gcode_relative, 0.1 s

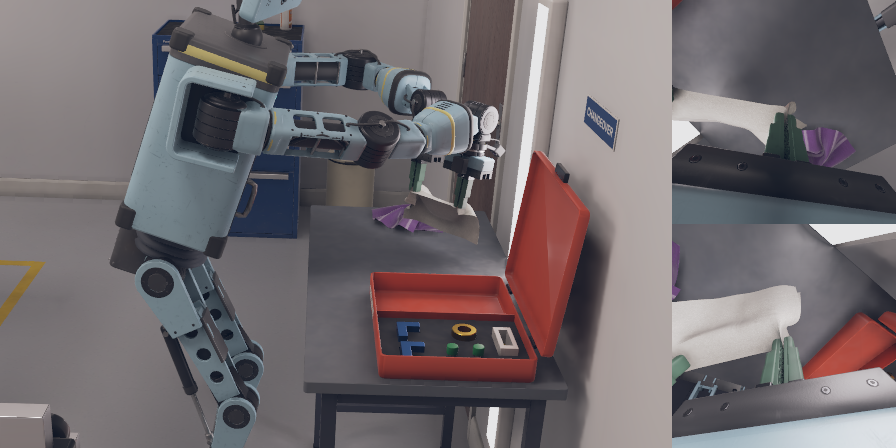R 582 2 164, -12 -10 -99, 69 -72 -2, 3. L 484 112 164, -10 -12 -99, -69 73 -2, 3. Base. Camera 231 -2024 887, 3 93 -36, 100 -1 4

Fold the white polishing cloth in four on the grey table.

T1 G91 G1 X0.0 Y0.0 Z0.0 A0.0 B0.0 C0.0 S1.6
T2 G91 G1 X0.0 Y0.0 Z0.0 A0.0 B0.0 C0.0 S0.0
